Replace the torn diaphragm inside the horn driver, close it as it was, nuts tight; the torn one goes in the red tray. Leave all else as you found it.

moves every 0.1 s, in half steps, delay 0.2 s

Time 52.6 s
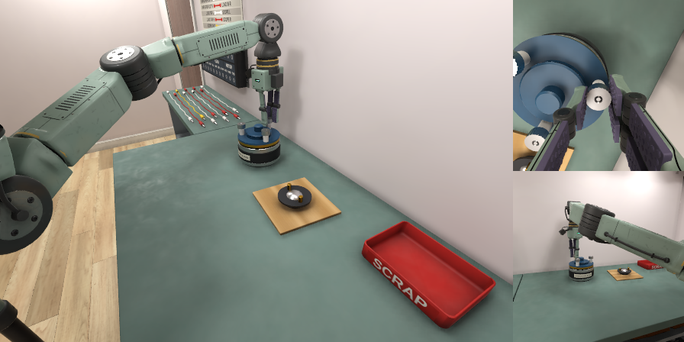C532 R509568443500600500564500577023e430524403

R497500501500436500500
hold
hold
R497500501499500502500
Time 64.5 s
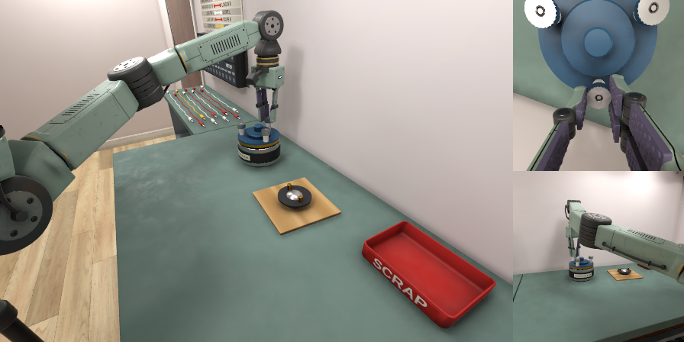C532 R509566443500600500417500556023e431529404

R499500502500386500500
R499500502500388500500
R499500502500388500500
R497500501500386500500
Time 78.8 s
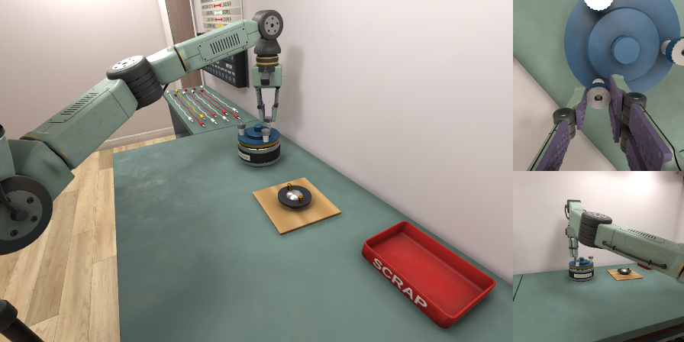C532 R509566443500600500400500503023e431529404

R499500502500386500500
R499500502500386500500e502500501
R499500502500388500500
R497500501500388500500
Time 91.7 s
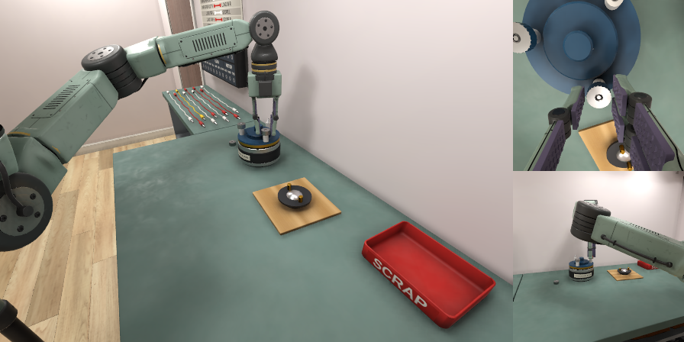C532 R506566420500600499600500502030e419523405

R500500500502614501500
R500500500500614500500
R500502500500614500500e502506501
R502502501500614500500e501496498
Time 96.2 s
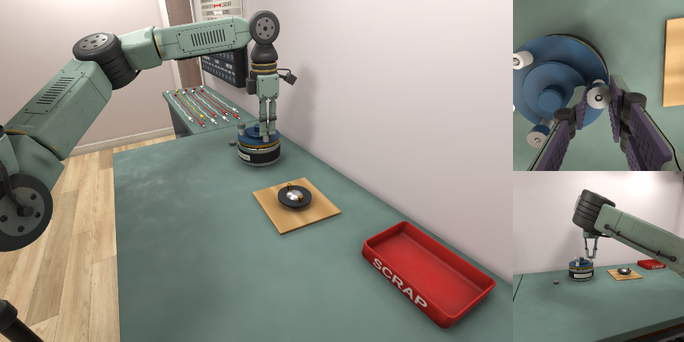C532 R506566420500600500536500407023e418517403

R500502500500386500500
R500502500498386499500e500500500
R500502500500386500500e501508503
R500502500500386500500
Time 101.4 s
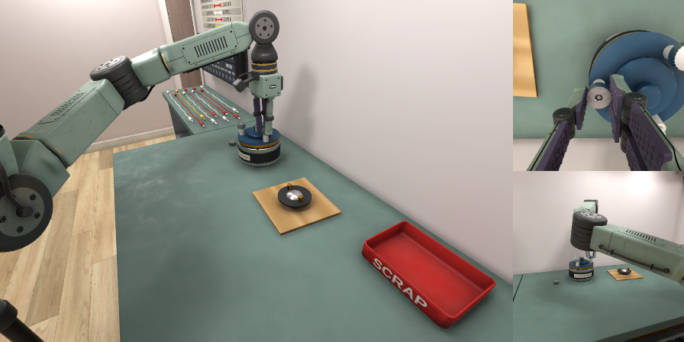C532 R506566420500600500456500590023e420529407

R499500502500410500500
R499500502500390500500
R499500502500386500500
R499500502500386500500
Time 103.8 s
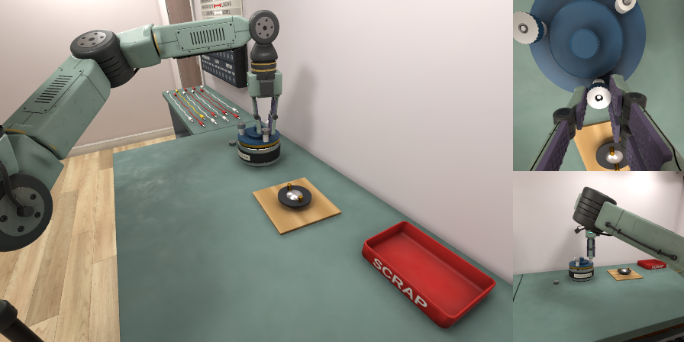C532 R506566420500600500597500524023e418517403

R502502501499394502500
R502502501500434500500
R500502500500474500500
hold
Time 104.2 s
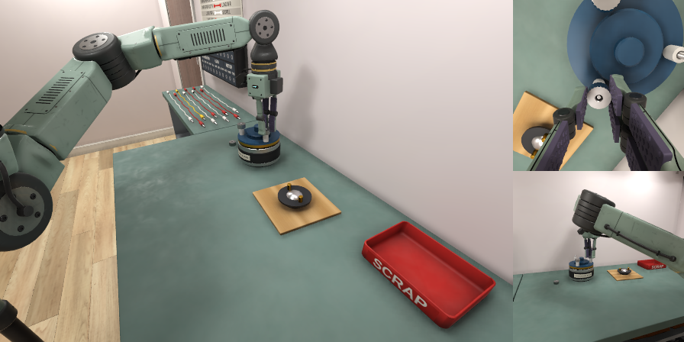C532 R506566420500600500555500583023e418517403

hold
R502502501500502500510
R502500501500502500507
hold
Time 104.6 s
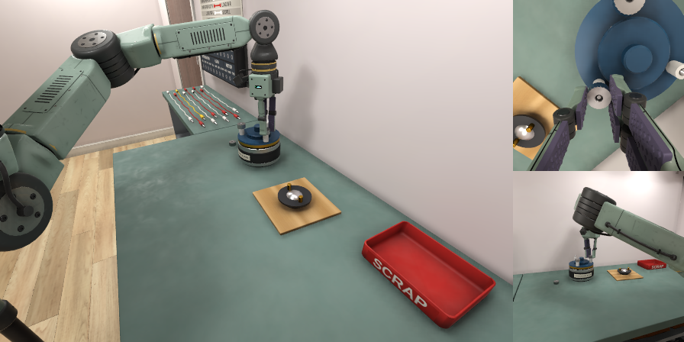C532 R506566420500600500537500593023e418516403

hold
R498498499500508500500
R500498500500546500500
R500500500500588500500
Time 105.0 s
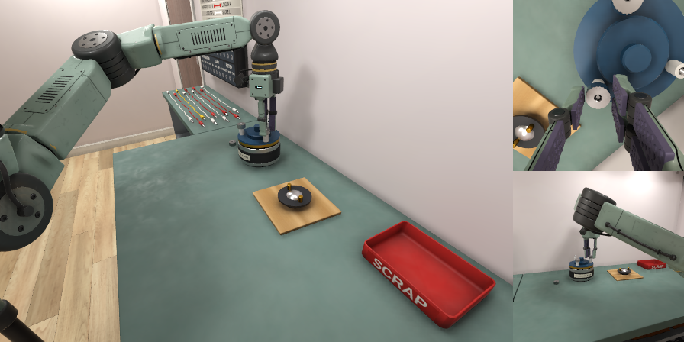C532 R507566420500600500538500592030e419516403

R500502500500610500500e502528511
R500502500500614500500
R500500500500614500500
R500500500501612498500
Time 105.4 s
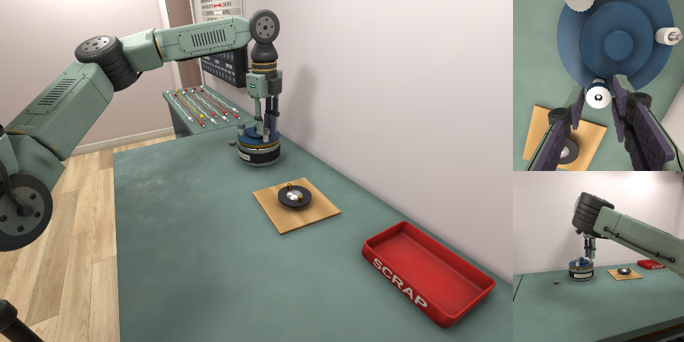C532 R506566420500600500579500561030e419519404

R500500500500614500500
R499500502500612500500
R500500500500612500500
R500500500500616500500
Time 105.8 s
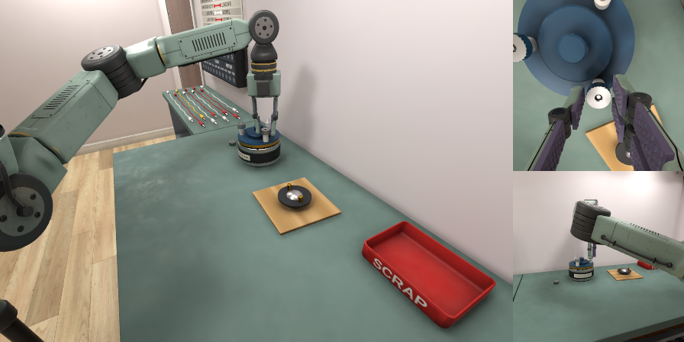C532 R506566420500600500598500481030e419524405

R500500500500614500500
R500500500500612500500
R500502500501614498500e500496500
R501500498501614498500
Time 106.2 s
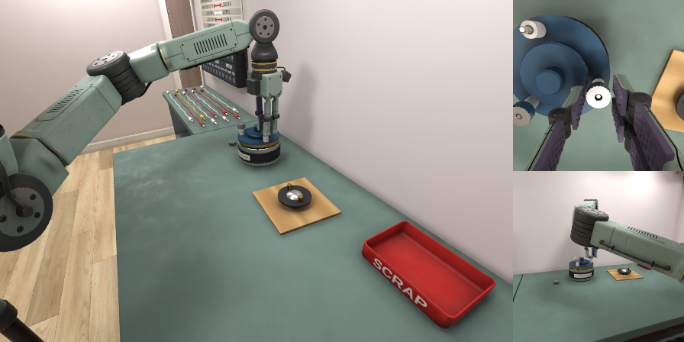C532 R506566420500600499560500420030e420527406

R500498500500612500500
R500500500500612500500
R500500500500614500500e497492498
R500500500500612500500
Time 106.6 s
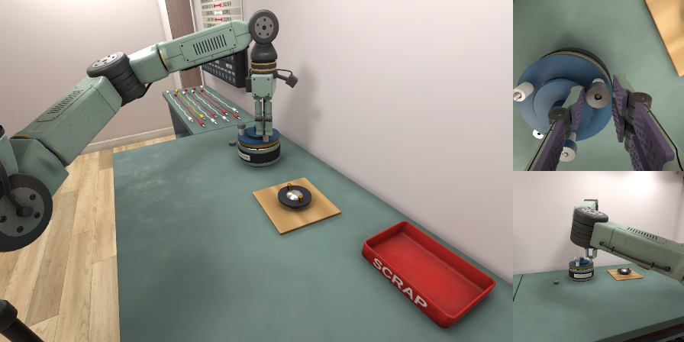C532 R506566420500600500472500404030e420527407

R500500500500614500500
R500502500500612500500
R500500500500612500500e497492498
R500500500500612500500e498484496
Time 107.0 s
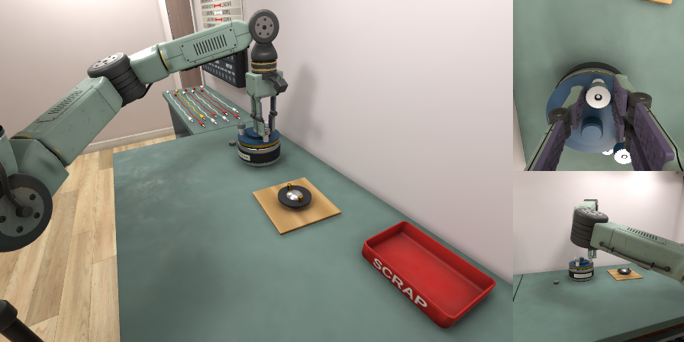C532 R506566420500600500410500457030e420528407

R500500500500614500500
R500500500500612500500
R500500500500614500500
R500500500500606500500
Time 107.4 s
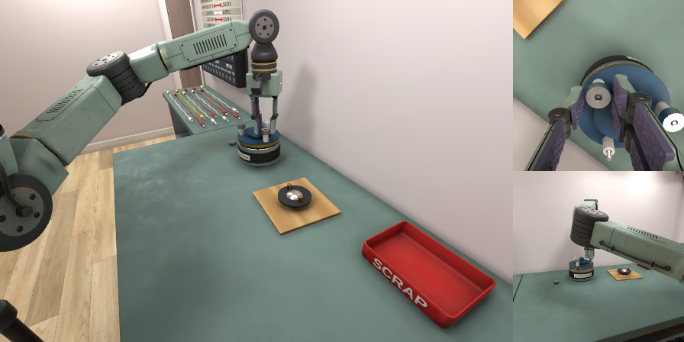C532 R506566420500600500407500538030e420527407

R500500500500568500500
R500500500500526500500
hold
R500500500500500500488
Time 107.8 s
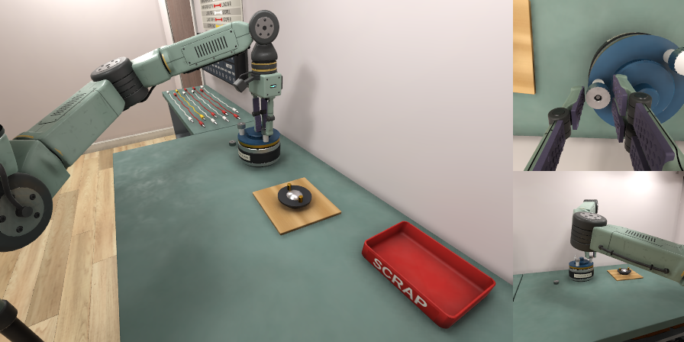C532 R506566420500600499453500588030e421530407

hold
hold
hold
R499500502500492500500
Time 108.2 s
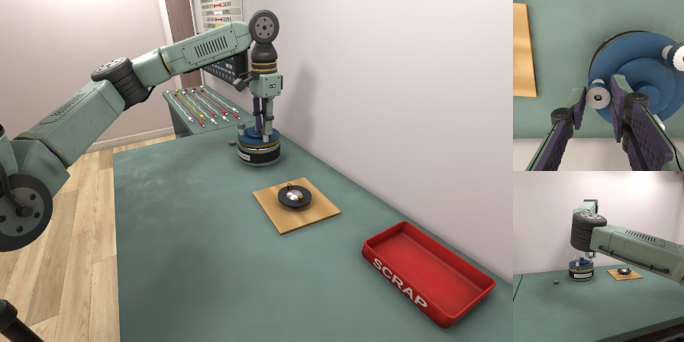C532 R506566420500600499455501590023e421530407

R499500502500454500500
R499500502500412500500
R499500502502390501500
R499500502502382501500
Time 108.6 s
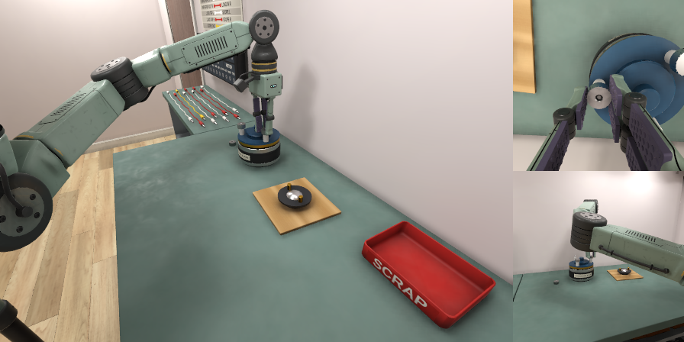C532 R506566420500600499443501582023e420529407

R499500502500386500500
R499500502500386500500
R499500502500386500500
R499500502500384500500
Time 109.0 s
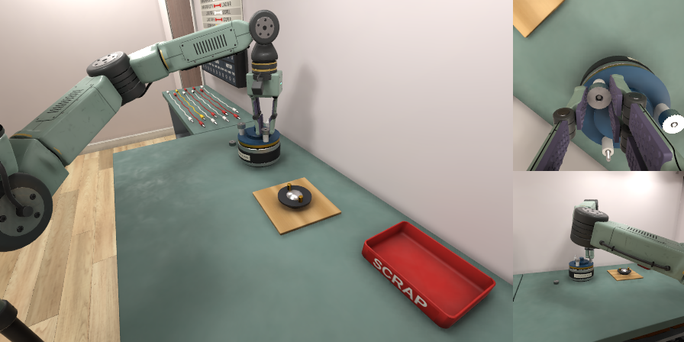C532 R507566420500600500401500516023e420526406

R497500501500386500500
R497500501500386500500
R497500501499386502500
R498500499499386502500
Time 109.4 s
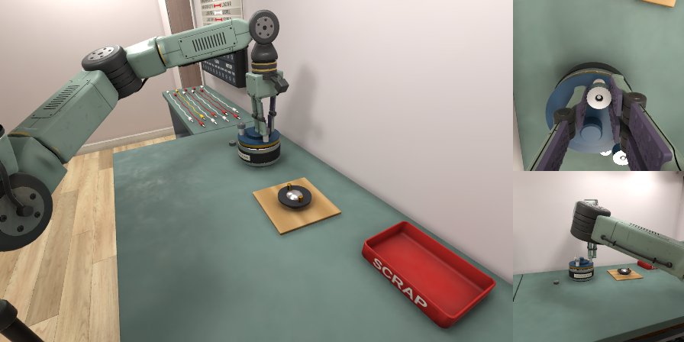C532 R507566420501600500422500437023e419523405

R498500499499388502500
R498500499500388500500
R498500499500386500500e501490496
R498500499499384502500
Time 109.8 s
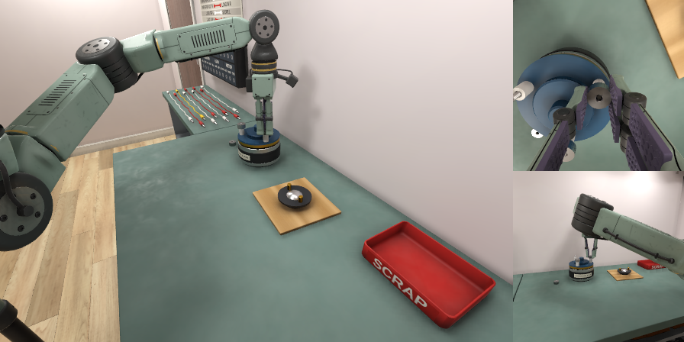C532 R507566420500600500495500400023e418519404

R500500500499386502500e502496497
R500500500500386500500e501506503
R500500500500386500500
R500500500500388500500e502500501
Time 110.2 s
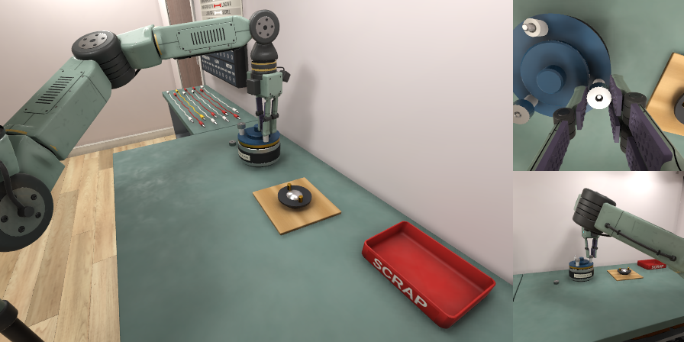C532 R506566420500600500571500429023e418516403

R500500500500388500500e501504503
R500500500500384500500
R500500500500386500500e503504502
R500500500500386500500
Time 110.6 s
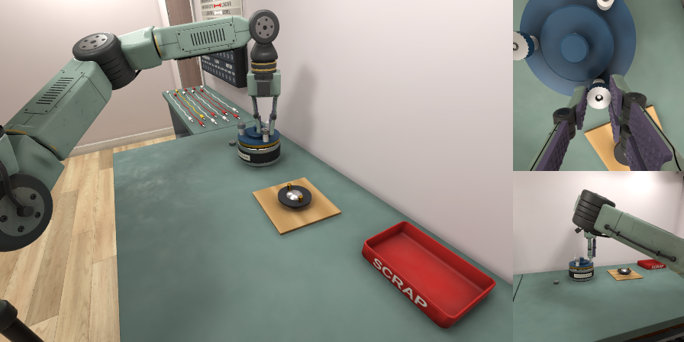C532 R506566420500600500600500504023e418517403

R502502501500386500500
R502502501500392500500e502486494
R502502501500432500500
R502502501500474500500
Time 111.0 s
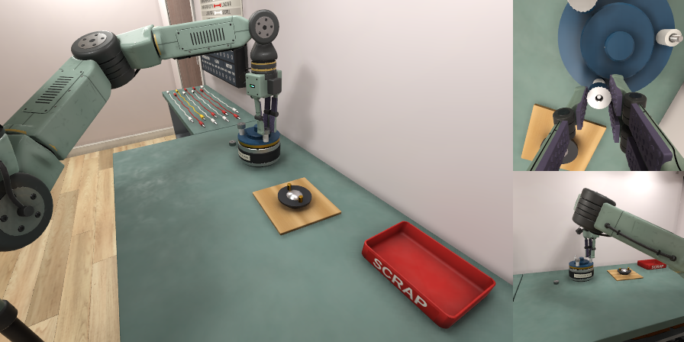C532 R506566420500600500564500577023e418516403

hold
hold
R501502503500502500510
R501500503500502500507
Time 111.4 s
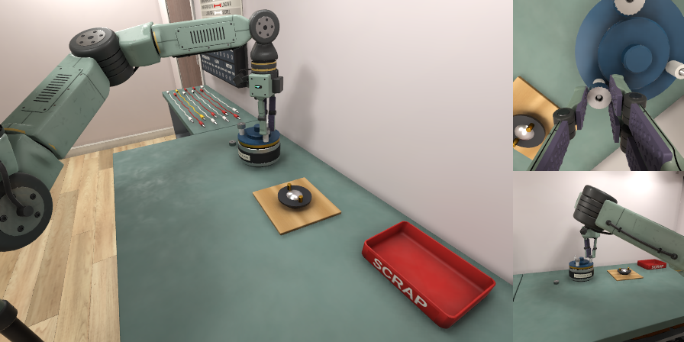C532 R506566420500600500537500593023e418515402

hold
hold
R501498498500508500500
R501500498500546500500
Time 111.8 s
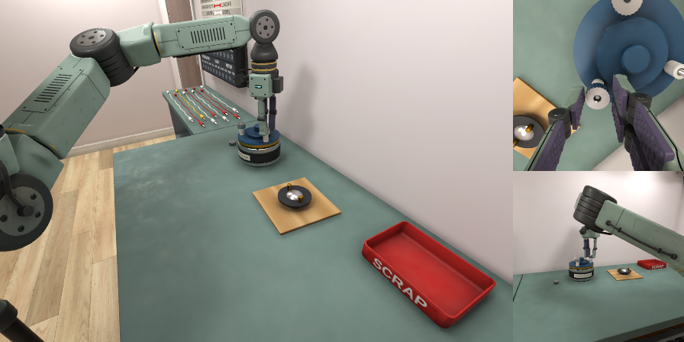C532 R506566421500600500538500593030e418515402

R500500500500586500500
R498500499500608500500
R499500502500612500500
R500500500500610500500
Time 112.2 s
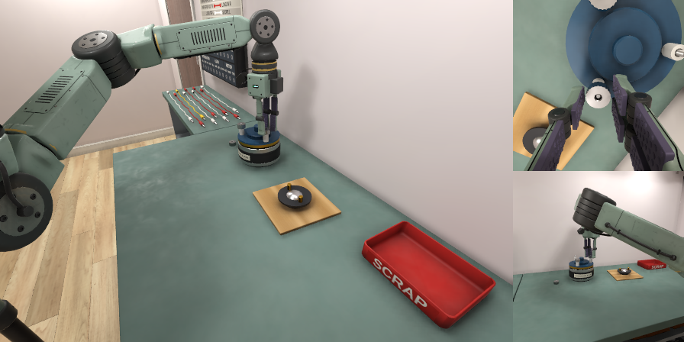C532 R507566420500600500565500576030e419517403

R500500500500610500500
R500500500500610500500
R500500500500610500500
R500502500500610500500
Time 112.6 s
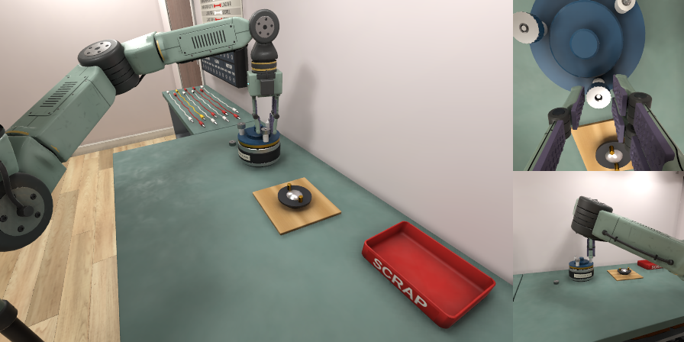C532 R506566420500600500600500504030e419521405

R500500500500610500500
R500500500500612500500
R500500500501610498500
R500500500500612500500
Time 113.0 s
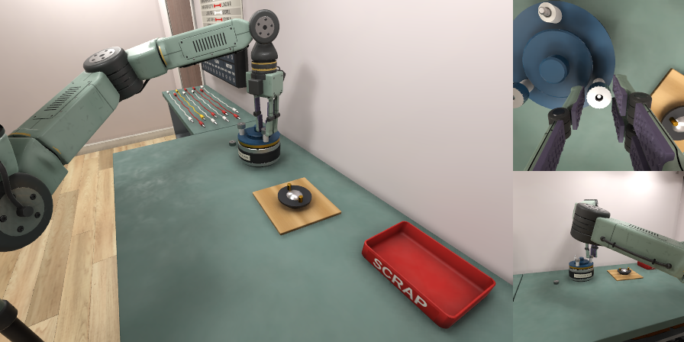C532 R506566420500600500579500438030e420525406

R500500500500614500500
R500500500500610500500e498496499
R500500500500612500500
R500500500500612500500
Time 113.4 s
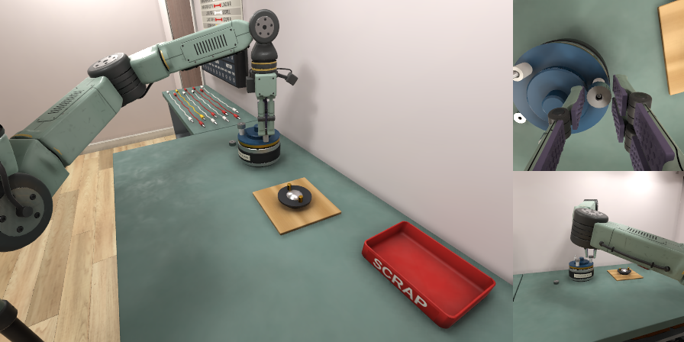C532 R506566420500600500499500400030e420528407

R501502498500612500500
R500500500500610500500e495490497
R500500500500610500500
R500498500500610500500
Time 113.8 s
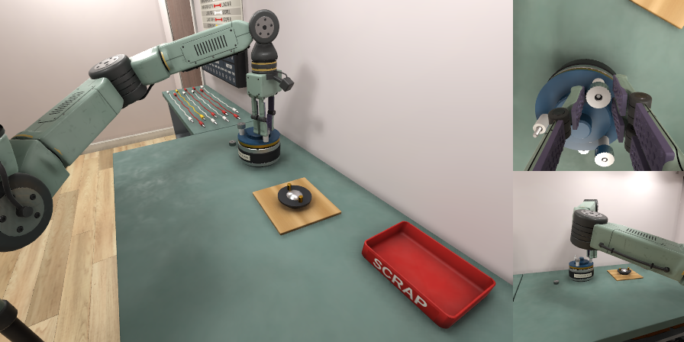C532 R506566420500600500426500433030e420528407

R500502500500612500500
R500500500500610500500e498494499
R500500500500602500500e496482495
R500498500500566500500
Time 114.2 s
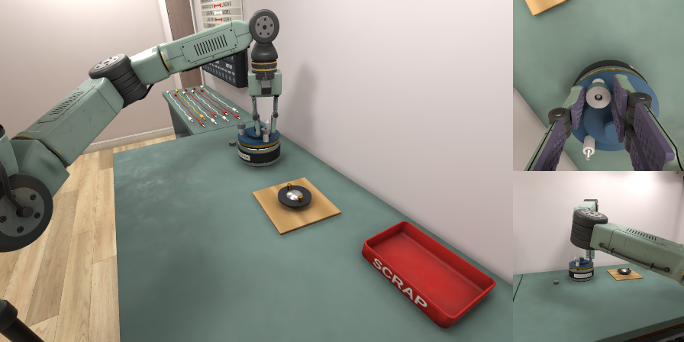C532 R506566420500600500400500508030e420528407

R500500500500524500500
hold
R500500500500500500488
hold
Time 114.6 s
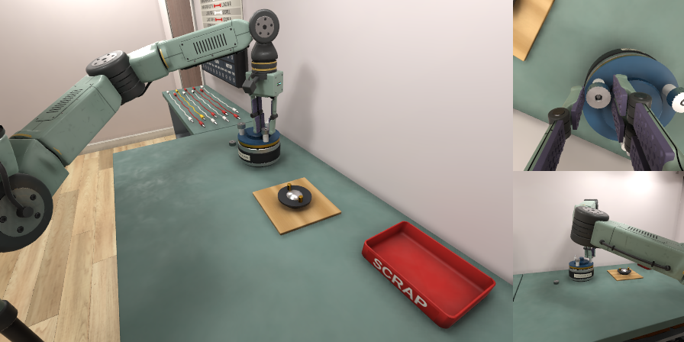C532 R506566420500600500416500554030e420526406

hold
hold
R500502500500492500500
R500502500500454500500
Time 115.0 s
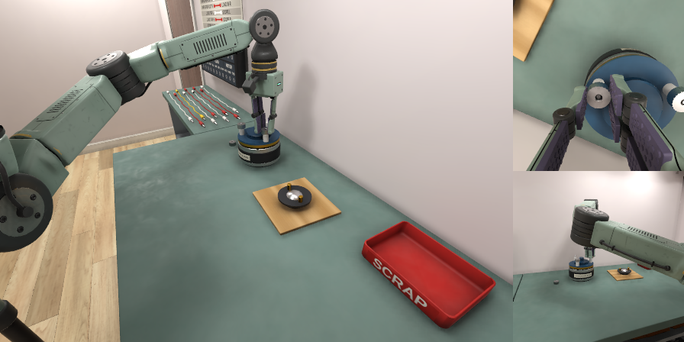C532 R506565420500600500416500554023e420526406

R500502500500414500500
R499502502500392500500
R499502502500390500500
R500502500500390500500
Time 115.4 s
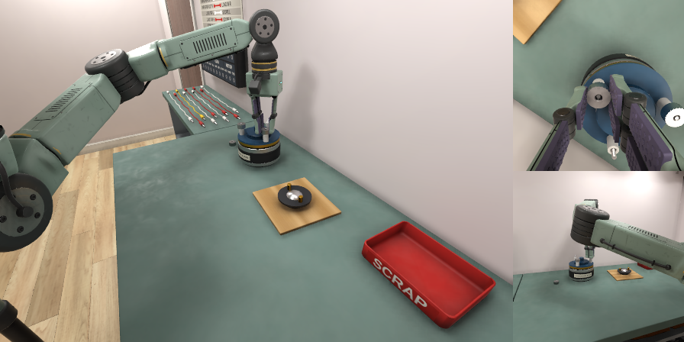C532 R506565420500600500403500525023e420525406

R500502500500386500500
R500502500500388500500
R499502502500390500500
R499502502500388500500
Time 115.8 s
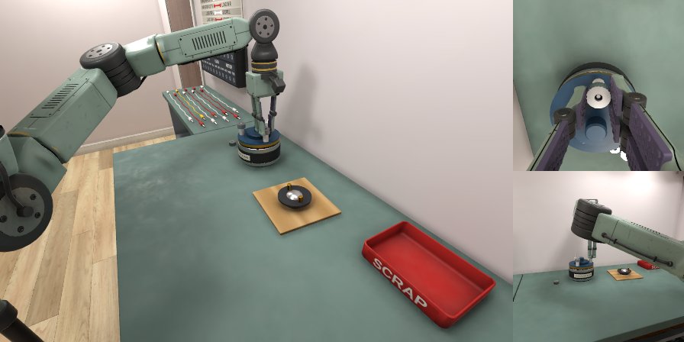C532 R506565420500600500415500447023e419521405

R499502502500388500500
R500502500500388500500e499492497
R500502500500388500500
R500502500500388500500e501496498
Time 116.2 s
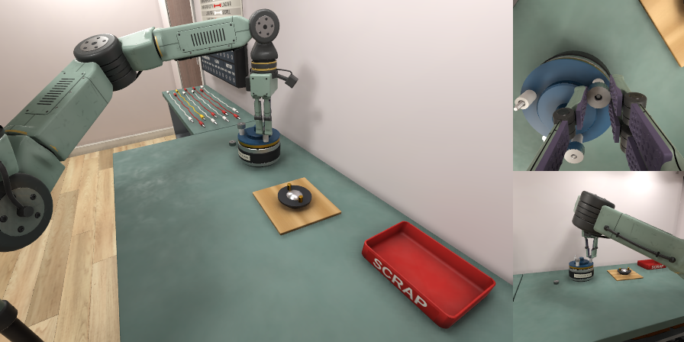C532 R506565420500600500471500404023e418517403

R500502500500388500500e501508503
R500502500500390500500
R500502500500388500500e500498500
R500502500500388500500e501506503
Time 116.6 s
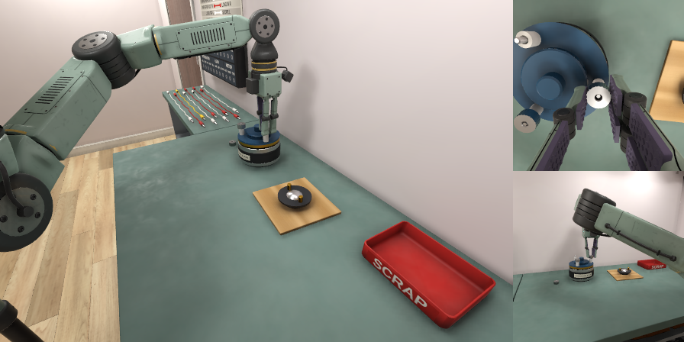C532 R506565420500600500558500419023e418517403

R500502500500388500500
R500502500498388499500e499502502
R500502500500390500500e498506503
R500502500500390500500
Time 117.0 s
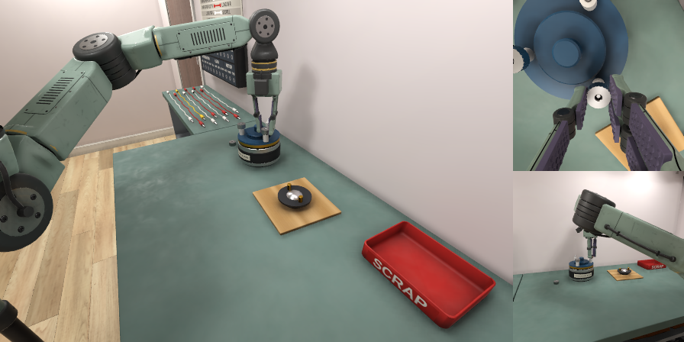C532 R506565420500600500599500487023e419516403

R500502500500388500500e500500500
R500502500500388500500e501506503
R500502500500396500500
R500498500500434500500
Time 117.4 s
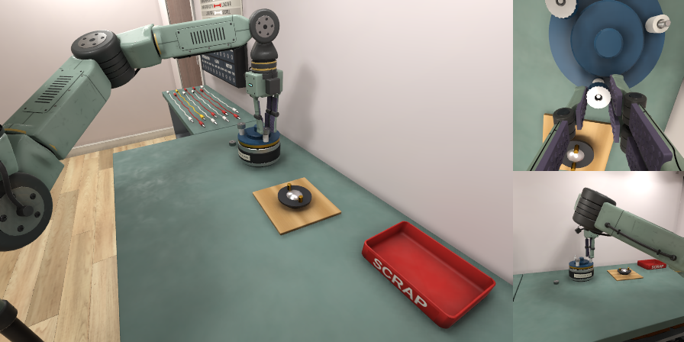C532 R506565420500600500578500563023e418516403

R500496500500474500500
R500494500
hold
hold
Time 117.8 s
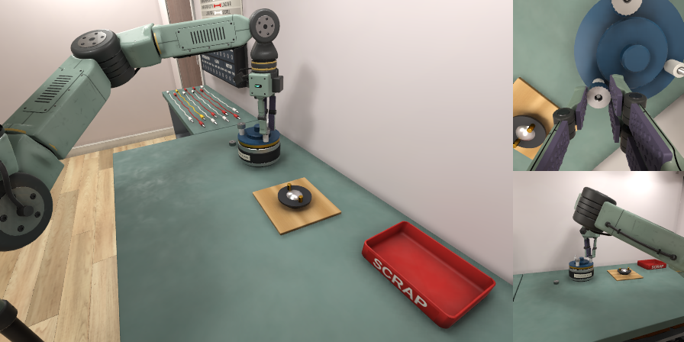C532 R506565420500600500538500593023e418516402

hold
R499478497500504500500
R497458493500516500500
R488460478500548500500
